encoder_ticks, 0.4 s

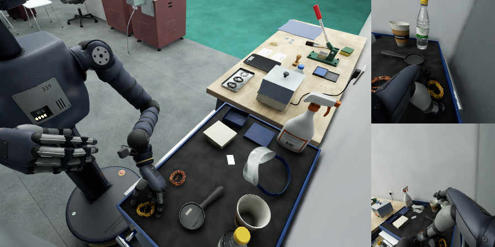R joints 66 45 -36 142 -123 68 -87, 417 -28 1302, 15 81 -56, 94 6 34, 96, tips 15 -12 123, 21 106 124, 4 106 125, -13 107 122, -28 104 102. L joints 19 24 -38 120 14 -65 81, 512 19 973, 18 -68 -71, -97 -26 0, 54, tips 15 0 124, 15 -94 125, 6 -44 75, -10 -40 66, -21 -39 59. Torso joints 761. Camera 752 -87 1630, -42 53 -73, 77 64 2
2802,2564,1641,3662,650,2824,1059,96,15,-12,123,21,106,124,4,106,125,-13,107,122,-28,104,102,2264,2322,1615,3413,2209,1313,2970,54,15,0,124,15,-94,125,6,-44,75,-10,-40,66,-21,-39,59,761

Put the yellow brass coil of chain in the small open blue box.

2802,2564,1641,3662,650,2824,1059,96,15,-12,123,21,106,124,4,106,125,-13,107,122,-28,104,102,2264,2322,1615,3413,2209,1312,2971,44,15,-7,124,15,-89,125,6,-44,75,-10,-40,66,-21,-39,59,761
